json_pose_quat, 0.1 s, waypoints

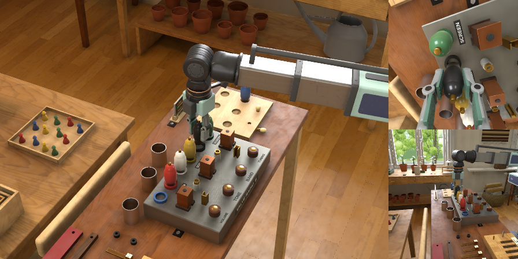R 715 180 111, 0 0 -100, -97 26 0, 30. Base. Camera 132 1300 1204, 36 -67 -65, -89 -46 -1
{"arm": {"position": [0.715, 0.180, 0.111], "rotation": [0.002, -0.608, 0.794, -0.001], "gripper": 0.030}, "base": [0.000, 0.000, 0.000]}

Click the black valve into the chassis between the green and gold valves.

{"arm": {"position": [0.715, 0.179, 0.098], "rotation": [-0.003, -0.608, 0.794, -0.002], "gripper": 0.000}}
